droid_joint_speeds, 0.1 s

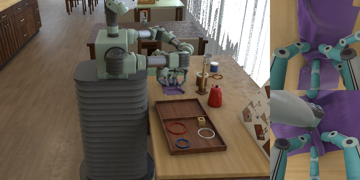R joints 87 -11 -107 105 -143 86 59, 361 185 18, 27 22 -94, -72 -60 -35, 23, tips 0 -17 147, 20 10 146, -18 8 146. L joints 83 43 -98 99 -102 91 -115, 432 174 19, -29 -24 -93, -71 -59 38, 25, tips 0 17 147, 18 -9 146, -21 -11 146. Torso joints 319. Base. Camera 122 -1516 883, 1 88 -47, 100 -2 -2

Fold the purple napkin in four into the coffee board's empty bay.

[0.00, 0.00, -0.01, 0.03, -0.02, 0.01, 0.03, 0.89, 0.000, 0.016, 0.000, -0.019, -0.009, -0.004, 0.016, -0.007, -0.003, 0.00, 0.00, 0.00, -0.02, 0.01, 0.01, -0.03, 0.87, 0.000, -0.015, 0.000, -0.015, 0.012, -0.002, 0.013, 0.008, -0.003, 0.000, 0.000, 0.000, 0.00]
